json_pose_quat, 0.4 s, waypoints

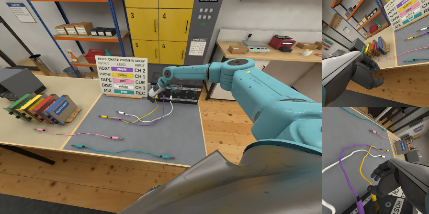R 580 -250 950, 28 -19 -94, 15 98 -15, 24, tips 15 27 124, 24 66 125, 7 67 125. L 428 398 1123, 0 0 -100, -100 0 0, 24, tips 15 -28 124, 24 -67 126, 7 -66 125. Base. Head -28 48. Camera 110 -37 1450, 59 -31 -75, -47 -88 0
{"right": {"position": [0.580, -0.250, 0.950], "rotation": [0.148, 0.064, 0.983, -0.088], "gripper": 0.024, "thumb": [0.015, 0.027, 0.124], "index": [0.024, 0.066, 0.125], "middle": [0.007, 0.067, 0.125]}, "left": {"position": [0.428, 0.398, 1.123], "rotation": [0.001, 0.707, -0.707, -0.001], "gripper": 0.024, "thumb": [0.015, -0.028, 0.124], "index": [0.024, -0.067, 0.126], "middle": [0.007, -0.066, 0.125]}, "base": [0.000, 0.000, 0.000], "head": [-0.488, 0.844]}

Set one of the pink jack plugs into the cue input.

{"right": {"position": [0.542, -0.191, 0.969], "rotation": [0.122, 0.186, 0.970, -0.095], "index": [0.024, 0.067, 0.125]}, "left": {"thumb": [0.015, -0.027, 0.124], "index": [0.024, -0.067, 0.125]}}
